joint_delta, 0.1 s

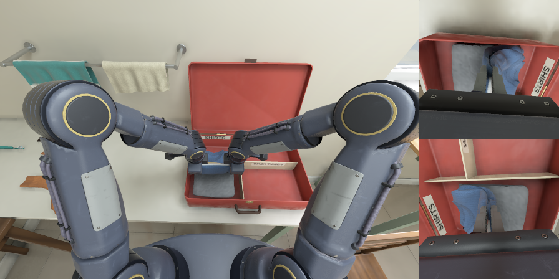R joints -14 34 7 118 -57 33 -23, 432 -97 144, 25 0 -97, -97 1 -25, 7. L joints -27 38 -1 115 -49 32 -24, 433 51 144, 25 0 -97, 97 -1 25, 9. Torso joints 547. Base. Head 0 50. Camera 50 0 776, 64 0 -77, 0 -100 0

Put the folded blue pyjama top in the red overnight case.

R494501492511488490516498 L497503498505501498509496 B500500500 E499500
